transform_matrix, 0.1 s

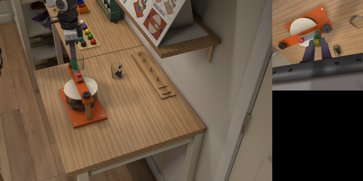R 568 71 223, -1 -4 -100, 18 98 -4, 17. Base. Camera 344 -1037 1028, 30 68 -67, 92 -40 2
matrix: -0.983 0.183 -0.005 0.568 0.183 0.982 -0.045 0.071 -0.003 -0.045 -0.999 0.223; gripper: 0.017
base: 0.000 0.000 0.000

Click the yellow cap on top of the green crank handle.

matrix: -0.983 0.183 -0.004 0.567 0.183 0.982 -0.045 0.070 -0.004 -0.045 -0.999 0.216; gripper: 0.000
